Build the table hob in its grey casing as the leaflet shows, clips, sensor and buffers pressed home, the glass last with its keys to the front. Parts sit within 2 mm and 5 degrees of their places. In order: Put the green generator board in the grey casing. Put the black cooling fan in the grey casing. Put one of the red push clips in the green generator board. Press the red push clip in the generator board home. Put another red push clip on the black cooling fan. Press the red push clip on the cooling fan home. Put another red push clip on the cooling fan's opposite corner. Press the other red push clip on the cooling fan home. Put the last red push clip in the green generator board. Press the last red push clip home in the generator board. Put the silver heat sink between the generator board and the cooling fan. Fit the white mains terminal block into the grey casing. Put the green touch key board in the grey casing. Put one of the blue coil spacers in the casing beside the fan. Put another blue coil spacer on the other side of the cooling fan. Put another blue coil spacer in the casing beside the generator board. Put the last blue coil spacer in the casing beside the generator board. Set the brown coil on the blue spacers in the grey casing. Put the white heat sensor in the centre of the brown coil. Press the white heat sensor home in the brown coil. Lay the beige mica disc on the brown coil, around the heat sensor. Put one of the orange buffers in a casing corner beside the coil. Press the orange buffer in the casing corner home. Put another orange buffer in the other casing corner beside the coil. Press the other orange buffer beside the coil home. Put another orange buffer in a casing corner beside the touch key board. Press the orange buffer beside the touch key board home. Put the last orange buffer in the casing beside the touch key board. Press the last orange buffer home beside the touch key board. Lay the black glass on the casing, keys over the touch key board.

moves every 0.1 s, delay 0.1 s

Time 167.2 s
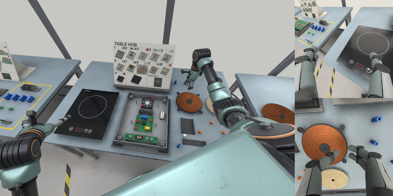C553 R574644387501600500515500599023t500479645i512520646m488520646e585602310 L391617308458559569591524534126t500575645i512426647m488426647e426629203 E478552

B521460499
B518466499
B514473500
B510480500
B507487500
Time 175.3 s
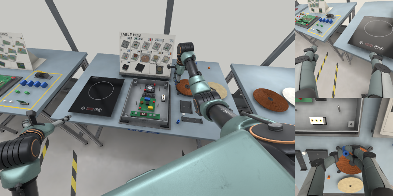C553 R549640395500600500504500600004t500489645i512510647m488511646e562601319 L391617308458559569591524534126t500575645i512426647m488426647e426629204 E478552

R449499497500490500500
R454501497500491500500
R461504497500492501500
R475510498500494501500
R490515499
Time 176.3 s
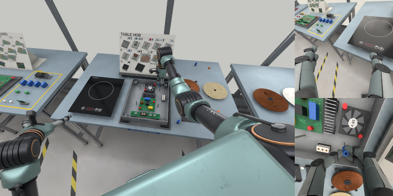C553 R526646395500600500488500599004t500489645i512510647m488511646e547601319 L391617308458559569591524534126t500575645i512426647m488426647e427629204 E478552

R501502497504500501500
R502505496508500502500
R502506497
R501504498502500501500
R500503499
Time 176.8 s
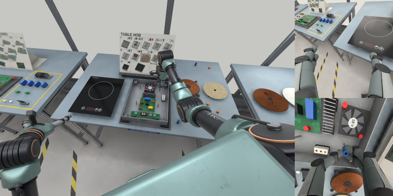C553 R526648394498600508488492599004t500489645i512510647m488511646e549606315 L391617308458559569591524534126t500575645i512426647m488426647e426629204 E478552

R500505499
R501509499
R501514499
R500516499
R500515498
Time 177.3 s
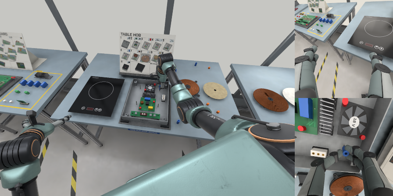C553 R526655394498600507488492599004t500489645i512510647m488511646e549607314 L391617308458559569591524534126t500575645i512426647m488426647e427629204 E478552

R500511499
R500507499
R500503499
hold
hold
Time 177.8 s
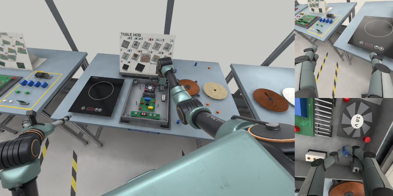C553 R526659394498600508488492599004t500490645i512510647m488511646e549608313 L391617308458559569591524534126t500575645i512426647m488426647e427629204 E478552

hold
Rt500502499i500498499m500498499
Rt500497500i500503500m500503500
Rt500493500i500507500m500506500
Rt500493500i500507500m500506500
Ri500507500m500506500
hold
Ri500501500m500501500
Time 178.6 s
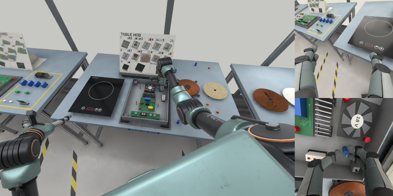C553 R526659394498600508488492599018t500482645i512517647m488517646e549608313 L391617308458559569591524534126t500575645i512426647m488426647e427629204 E478552

R501497499
R501489499i500499500
R501480499
R505471498
R512467498499500499500
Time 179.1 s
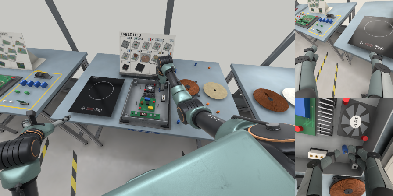C553 R526653394498600508488492599018t500482645i512517646m488518646e550607314 L391617308458559569591524534126t500575645i512426647m488426647e427629204 E478552

R527475497497500499500
R538487496496500499500
R541495496496500499500
R536499497496500499500
R528500497
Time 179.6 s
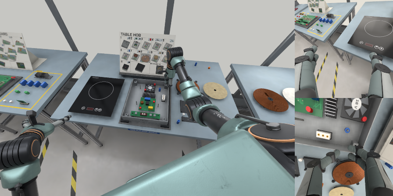C553 R542644393500600503488497599018t500482645i512517646m488518646e561605316 L391617308458559569591524534126t500575645i512426647m488426647e426629204 E478552

R521499497498500500500
R511498498
hold
hold
hold
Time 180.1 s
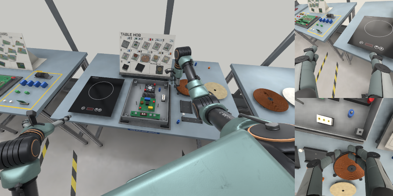C553 R550644392500600500488500599018t500482645i512517646m488518646e565604316 L391617308458559569591524534126t500575645i512426647m488426647e426629204 E478552

B502498500
B507491500
B514481500
B522470500
B529462500
B534456500
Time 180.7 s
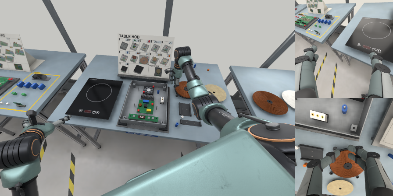C552 R550644393500600500487500599018t500482645i512517646m488518646e568604321 L391617309458559570591524534126t500575645i512426647m488426647e429629209 E478552

B537452499
B537450499
B537450500
B536453500
B533456500
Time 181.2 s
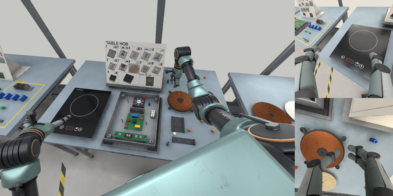C553 R550644392500600500487500599018t500482645i512517646m488518646e567604318 L391617308458559569591524534126t500575645i512426647m488426647e428629206 E478552

B529462499
B522471499
R498497496 B515481500
B507491501
hold
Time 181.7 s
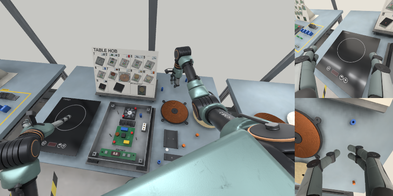C553 R549645391499600500487500599018t500482645i512517646m488518646e564604314 L391617307458559569591525534126t500575645i512426647m488426647e425629201 E478552

hold
hold
hold
hold
hold
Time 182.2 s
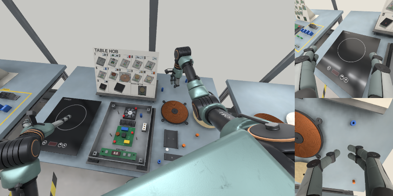C553 R550644392500600500488500599018t500482645i512517646m488518646e565604316 L391617308458559569591524534126t500575645i512426647m488426647e427629204 E478552

hold
hold
hold
R492502501499513501500t500497500i500502500m500502500
R485506504499527501500i500503500m500503500
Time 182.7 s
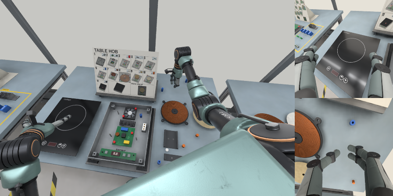C553 R549644392500600500490500600018t500482645i512517646m488518646e564604317 L391617308458559569591524534126t500575645i512426647m488426647e427629204 E478552

R481507505499533502500
R480508504499534502500
R481507504500534502500
R481507504500534502500
R483507504500531502500
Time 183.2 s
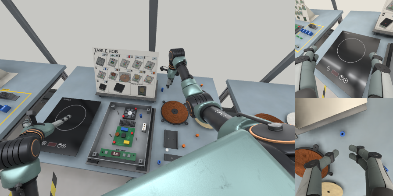C553 R539649395496600499549503587024t500479645i512520647m488520646e557602318 L391617308458559569591524534126t500575645i512426647m488426647e427629204 E478552

R485508503500527502500
R492505501500515501500
R497501500501505501500
hold
hold
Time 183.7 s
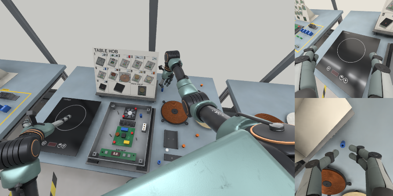C553 R534652397493600501574504567024t500479645i512520647m488520646e554602318 L391617308458559569591524534126t500575645i512426647m488426647e427629204 E478552

hold
hold
R499508499
R497517499
R494519499499500500500
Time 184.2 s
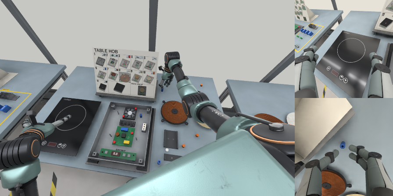C553 R533656397493600501574504567024t500479645i512520647m488520646e554603318 L391617308458559569591524534126t500575645i512426647m488426647e427629204 E478552

R493517500
R496509500
hold
R500498499501500500500
hold
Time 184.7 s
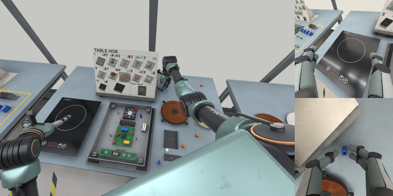C553 R531661397493600500574505567024t500479645i512520647m488520646e552602318 L391617308458559569591524534126t500575645i512426647m488426647e427629204 E478552

hold
Rt500503500i500496500m500496500
Rt500504500i500495500
Rm500496500
Rt500504500i500495500m500495500
Rt500504500i500495500
